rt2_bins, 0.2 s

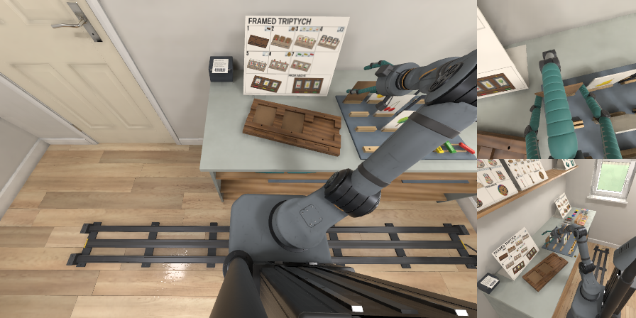R 643 -361 96, 76 2 -65, 34 -86 38, 105. Base. Camera 4 171 565, 47 1 -89, 3 -100 0

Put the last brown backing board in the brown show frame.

0 128 128 137 128 128 128 52 128 128 128
